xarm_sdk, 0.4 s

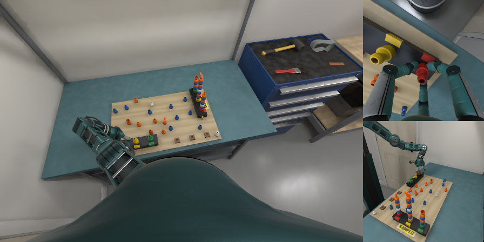R 435 309 60, 1 -1 -100, -15 99 -1, 21, tips 0 -20 152, 15 8 151, -16 9 151. Base. Camera 98 -2 839, 51 -3 -86, -5 -100 0
arm.set_servo_cartesian([434.6, 309.3, 59.9, -179.5, 0.4, -171.5])
arm.set_gripper_position(120)
arm.move_thumb(0.0, -20.5, 151.8)
arm.move_index(14.6, 8.4, 151.3)
arm.move_middle(-16.3, 9.4, 151.3)
base.move(0.0, 0.0, 0.0)

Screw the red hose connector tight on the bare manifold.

arm.set_servo_cartesian([434.6, 307.5, 60.8, -180.1, 0.0, -170.5])
arm.set_gripper_position(47)
arm.move_thumb(0.0, -21.5, 151.9)
arm.move_index(13.7, 8.5, 151.3)
arm.move_middle(-15.3, 9.4, 151.4)
